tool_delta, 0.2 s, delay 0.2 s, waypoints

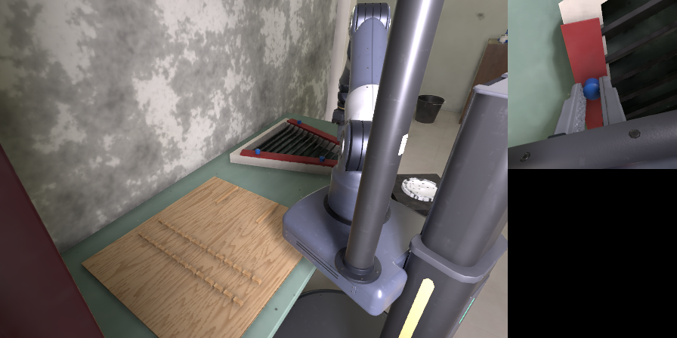R 354 544 1115, 0 100 0, -73 0 -68, 19. Base. Camera 615, -1 53 85, 100 3 0

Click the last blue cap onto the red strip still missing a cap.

R501501512501500501481 B500500500
